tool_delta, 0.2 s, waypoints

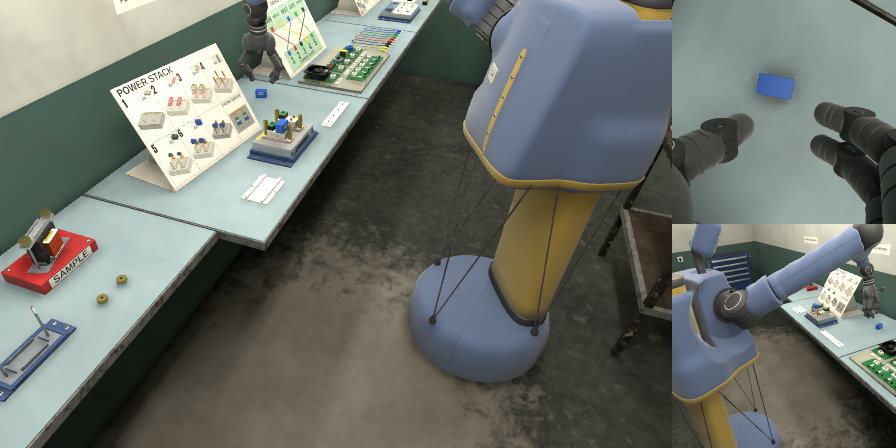R -252 661 1656, -2 97 24, 100 0 8, 49, tips 0 -37 177, 15 34 178, -15 35 178. Base. Camera 1579, 2 63 77, 100 -3 0

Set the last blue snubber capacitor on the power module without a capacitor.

R525490534491507512501t500500501i500500500m500500500 B500500500
